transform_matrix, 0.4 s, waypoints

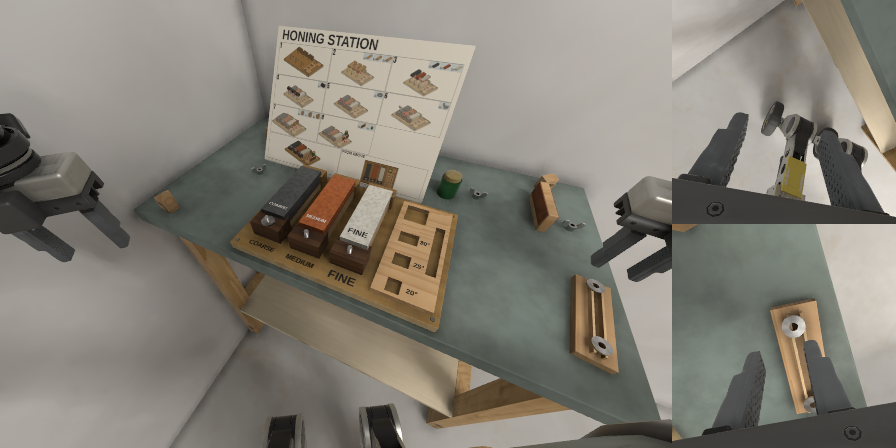R 273 -426 82, 0 0 -100, -61 -79 0, 33. L 350 309 112, 0 0 -100, 26 -97 0, 58. Base. Head -5 48. Camera 118 -7 382, 66 -6 -75, -9 -100 0
right matrix: 0.793 -0.609 0.001 0.273 -0.609 -0.793 0.002 -0.426 -0.001 -0.002 -1.000 0.082; gripper: 0.033
left matrix: 0.966 0.258 0.004 0.350 0.258 -0.966 -0.002 0.309 0.004 0.003 -1.000 0.112; gripper: 0.058
base: 0.000 0.000 0.000
head: -0.087 0.843

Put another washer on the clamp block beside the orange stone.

right matrix: 0.791 -0.612 0.001 0.269 -0.612 -0.791 -0.003 -0.438 0.002 0.001 -1.000 0.062
left matrix: 0.966 0.257 0.004 0.350 0.257 -0.966 -0.001 0.309 0.004 0.002 -1.000 0.112
